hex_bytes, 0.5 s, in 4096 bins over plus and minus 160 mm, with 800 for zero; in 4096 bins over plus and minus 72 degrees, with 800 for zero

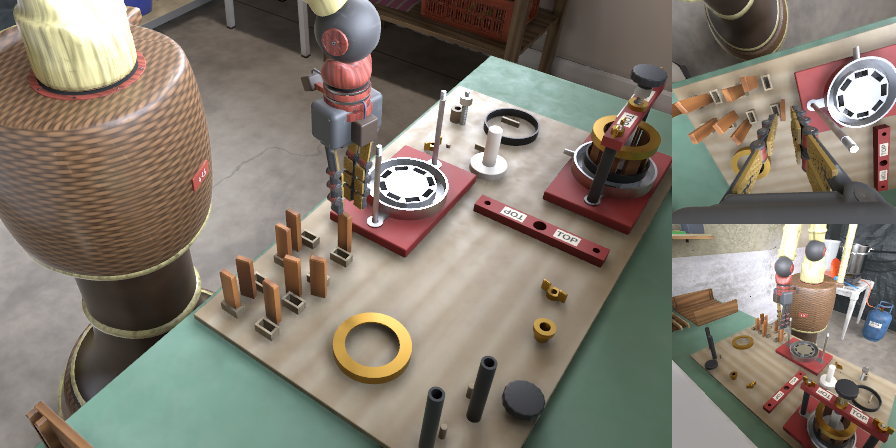R 16 641 738, 0 100 0, 76 -1 65, 22. Camera 1530, 0 69 73, 100 0 0

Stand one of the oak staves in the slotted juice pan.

8007F49408027FF7F2D55
